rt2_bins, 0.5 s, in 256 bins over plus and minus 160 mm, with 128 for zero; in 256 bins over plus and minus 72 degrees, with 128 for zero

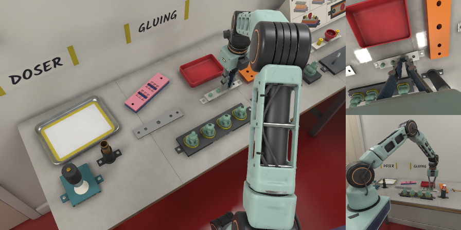R 514 -337 39, 1 1 -100, 1 -100 -1, 11. Base. Camera 37 204 906, 45 -29 -84, -52 -85 1

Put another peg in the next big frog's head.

0 127 129 145 128 128 128 242 128 128 128
